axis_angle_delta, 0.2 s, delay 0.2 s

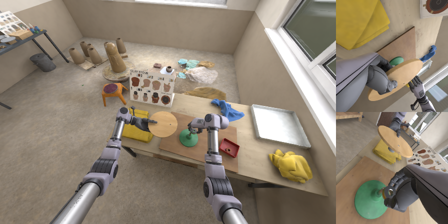R 584 -126 907, 0 0 -100, 34 94 0, 32, tips 15 22 124, 22 69 125, 5 69 126, -12 61 122, -31 62 110. L 580 142 963, -1 -98 20, -9 20 98, 16, tips 15 -38 123, 22 -69 125, 5 -68 124, -12 -65 121, -36 -84 110. Base. Camera 230 10 1643, 55 8 -83, 14 -99 0

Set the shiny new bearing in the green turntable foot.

right position: -0.4 1.9 0.0; rotation: 0.00 0.00 1.00 4.0; gripper: 1.7; thumb: 0.4 2.8 -0.8; index: -0.1 -1.6 -0.5; middle: 0.0 -1.0 -0.4; ring: 0.0 0.1 0.0; little: 0.0 0.0 0.0
left position: 0.1 -0.1 0.2; rotation: -1.00 -0.07 0.00 0.6; gripper: 0.0; thumb: 0.7 -4.0 -2.4; index: -0.2 2.7 -1.1; middle: 0.0 1.4 -0.5; ring: 0.1 0.8 -0.2; little: -0.1 0.0 0.0
